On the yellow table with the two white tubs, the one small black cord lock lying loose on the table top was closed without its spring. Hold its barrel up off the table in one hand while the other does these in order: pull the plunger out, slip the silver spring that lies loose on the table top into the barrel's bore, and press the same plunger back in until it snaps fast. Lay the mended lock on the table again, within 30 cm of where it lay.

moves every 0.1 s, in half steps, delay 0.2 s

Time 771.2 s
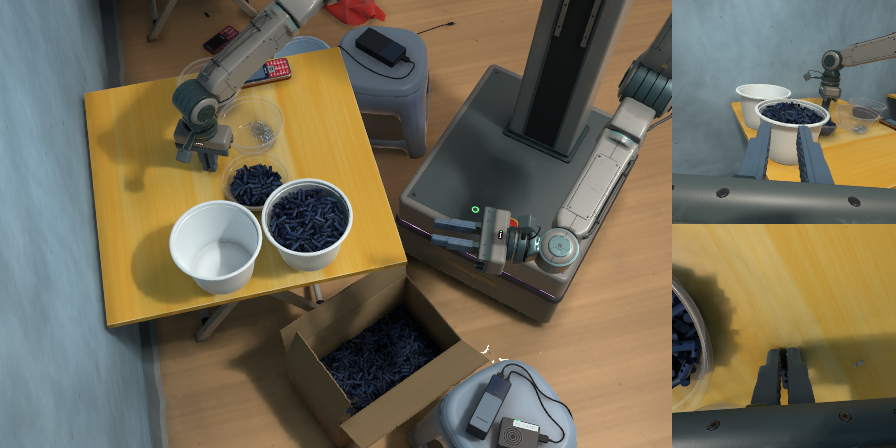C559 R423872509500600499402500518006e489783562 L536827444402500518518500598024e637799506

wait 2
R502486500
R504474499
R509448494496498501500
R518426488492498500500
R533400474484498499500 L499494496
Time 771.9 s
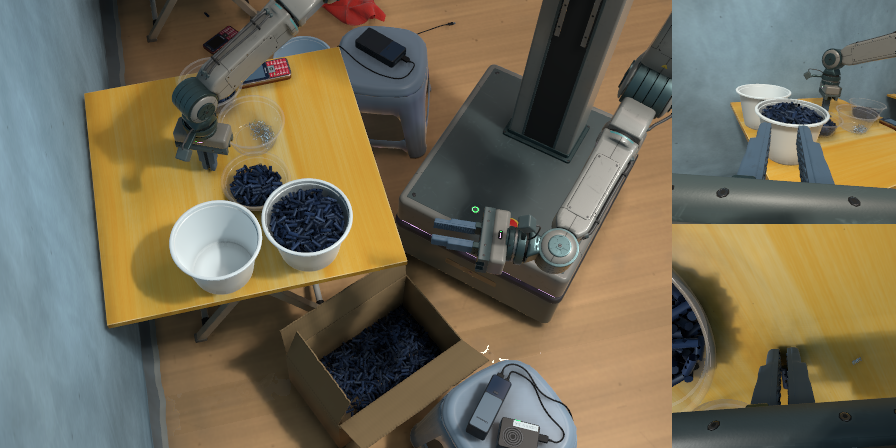C559 R423870509500600499402500518006e489783563 L536827444402500518518500598024e637799506

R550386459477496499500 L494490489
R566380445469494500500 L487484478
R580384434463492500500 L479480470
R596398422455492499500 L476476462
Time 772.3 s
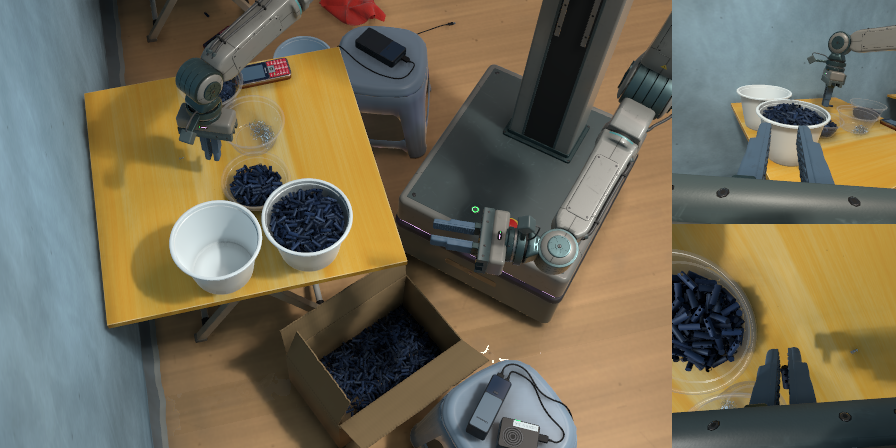C559 R428855505499600490401501517007e490783573 L535826443402500519519500598024e637799505

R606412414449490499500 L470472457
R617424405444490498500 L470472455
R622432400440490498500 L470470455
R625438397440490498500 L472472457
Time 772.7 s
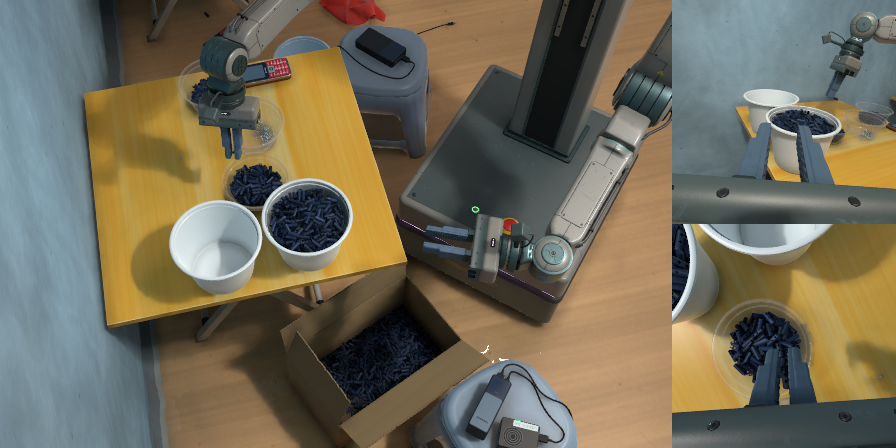C559 R443839492500594467401504512008e493784584 L531823437402500519519500598024e634799500

R625440397439490501500 L473472459
R627442397439490501500 L478476466
R628442399439490501500 L485482477
R626444399439488501500 L493488485
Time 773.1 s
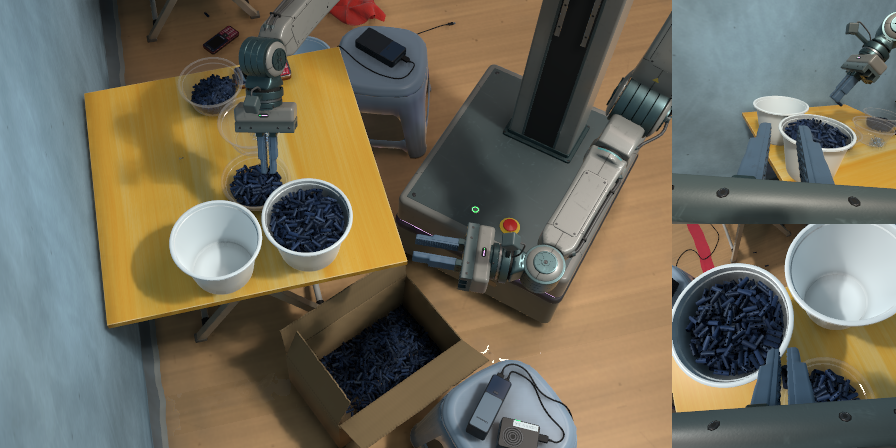C559 R460831478502581442400506505006e503788589 L527819431402500519519500598024e629798494

R626446401438488499500
R626446401436490499500 L500496498
R627446403438490499500
R627446405439490501500
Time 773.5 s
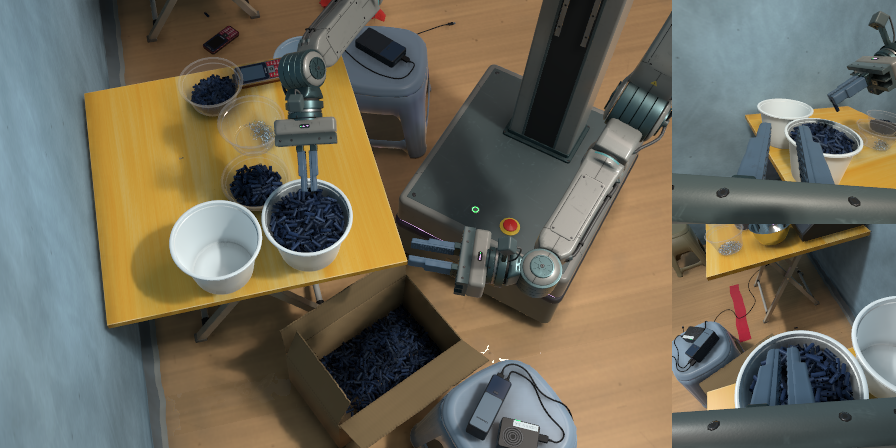C559 R483822459507554416400506495006e519795586 L525817427402500519519500598024e628797491

R625444406439490501500
R620450409443490502500
R606458414449492501500
R584474423462494502500
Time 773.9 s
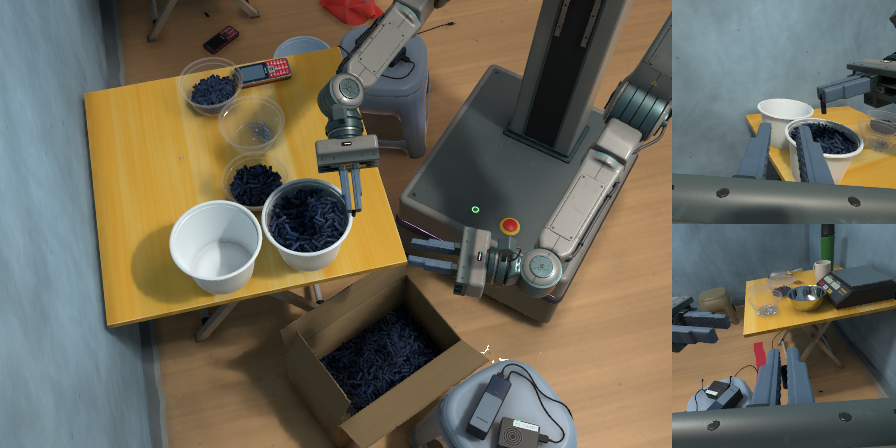C559 R503813444512522403401504488006e540799577 L525817427402500518518500598024e627797491

R559490434474496502500
R535500452
R517504466
R508504482
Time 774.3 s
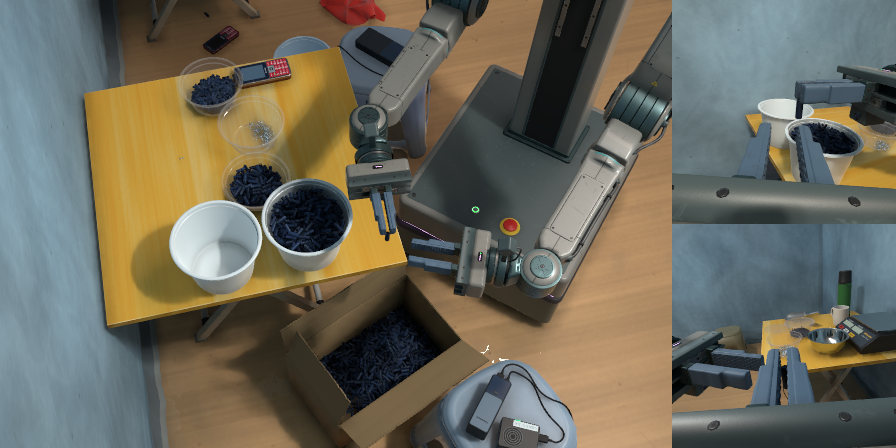C559 R516810431515502401401500485006e553800564 L525817427402500518518500598024e627797491

hold
R502500498
hold
hold
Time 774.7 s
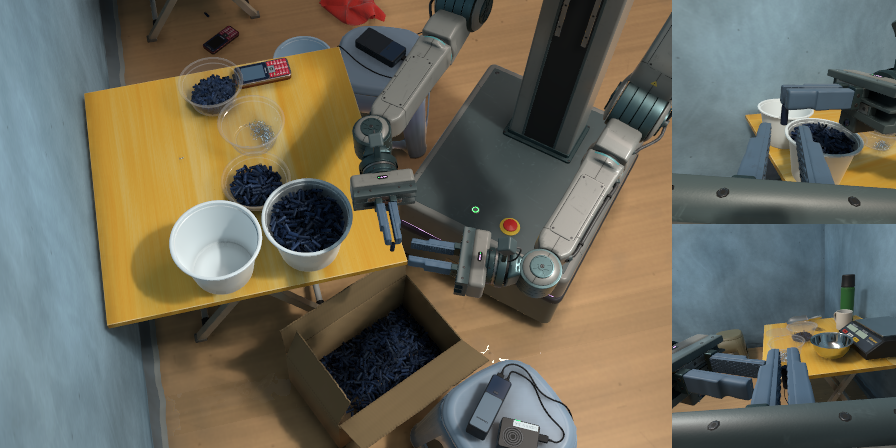C559 R518811428516501401401500484006e554800560 L525817427402500518518500598024e627797491

hold
hold
hold
R498498502
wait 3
L491498504
L479496507500500502494
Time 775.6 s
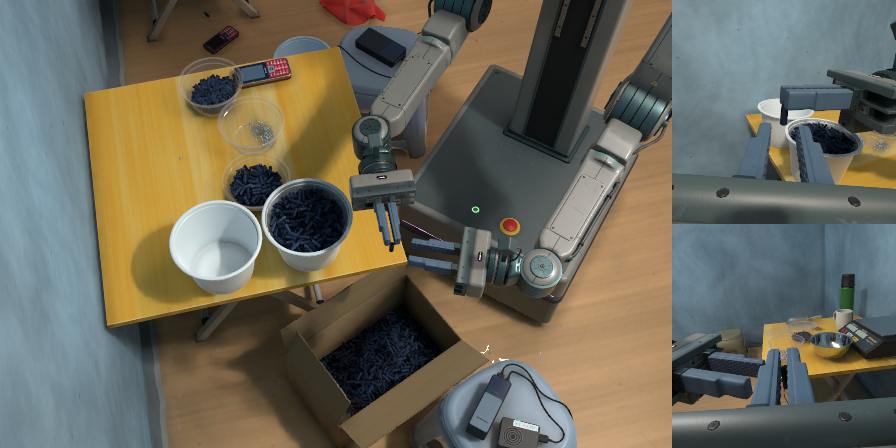C559 R517811428516501401401500484006e554800560 L525817427402500518518500598024e627797491

L463496508
L455496510
L459496509
L469498507
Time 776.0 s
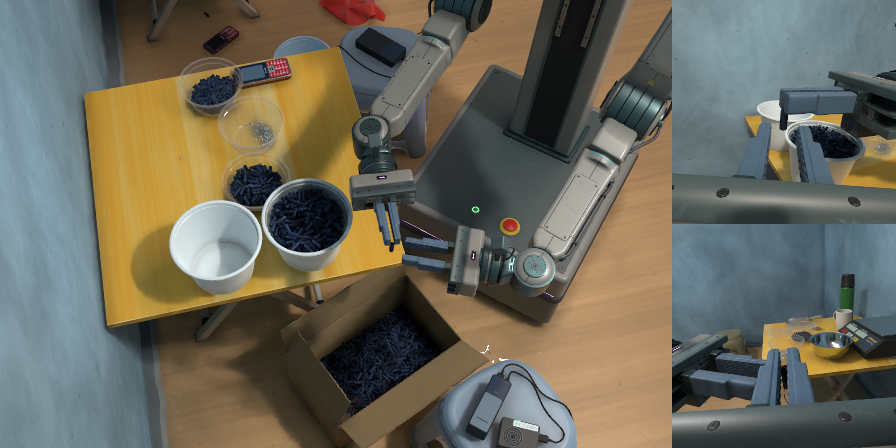C559 R517811428516501401401500484006e554800560 L521817428402499519519500598024e625796491

hold
hold
hold
L500498502
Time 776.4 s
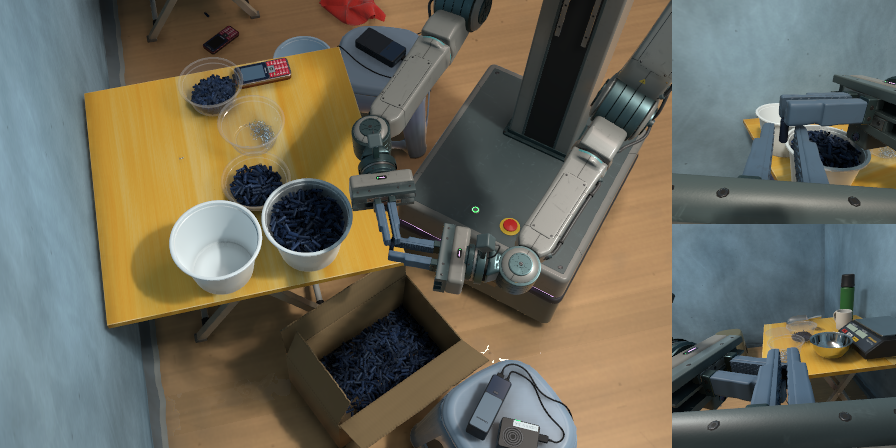C559 R517811428516501401401500484006e554800560 L516817429402499519519500598018e621795490

L500498502500500500482
hold
hold
hold
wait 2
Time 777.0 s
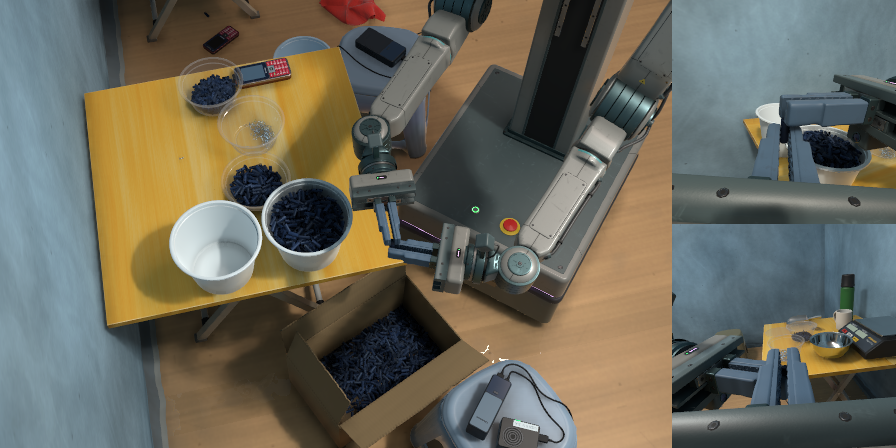C559 R517811428516501401401500484006e554800560 L516817429402499518519500598007e621795490

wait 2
R500492502
R500488502
R500482502
R500478500498500500500
R500474500
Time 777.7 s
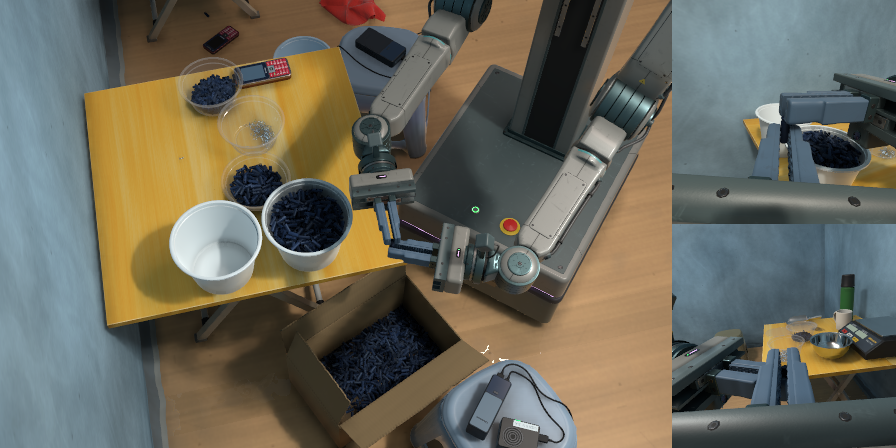C559 R517810428516501401401500484006e554800560 L516817429402499519519500598007e621795490

R500470500 L502502500500500498500
R502468500
R502466500
R502470502
